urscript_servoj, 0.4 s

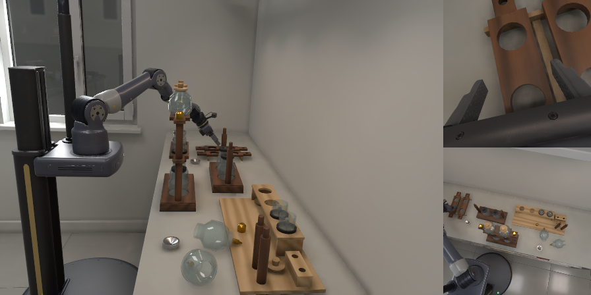R joints -46 76 42 -44 40 -107, 639 459 890, 64 1 -77, 3 -100 1, 87. Torso joints 574. Base. Camera 434 -1408 1399, 12 95 -28, 99 -11 5
servoj([-0.8068, 1.3241, 0.7351, -0.7747, 0.7042, -1.8592])
rq_move(53)
set_torso([0.574])
set_base([0.000, 0.000, 0.0000])

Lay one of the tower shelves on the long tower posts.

servoj([-0.7829, 1.4129, 0.6365, -0.7597, 0.6970, -1.8926])
